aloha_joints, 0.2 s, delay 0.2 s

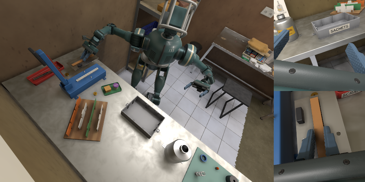R joints 114 127 -96 131 -118 66 32, 319 -560 877, 68 -35 -64, -45 -89 0, 18. L joints -36 54 48 139 -67 34 -59, 382 272 946, 75 -66 -6, -62 -66 -42, 110. Torso joints 209. Base. Camera 982 -134 1585, -59 3 -81, -21 96 19
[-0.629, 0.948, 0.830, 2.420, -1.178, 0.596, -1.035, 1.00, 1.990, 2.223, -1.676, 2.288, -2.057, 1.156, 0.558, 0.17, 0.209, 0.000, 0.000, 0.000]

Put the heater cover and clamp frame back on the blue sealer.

[-0.629, 0.949, 0.832, 2.420, -1.177, 0.596, -1.033, 1.00, 1.979, 2.030, -1.582, 2.281, -2.043, 1.286, 0.709, 0.12, 0.208, 0.000, 0.000, 0.000]
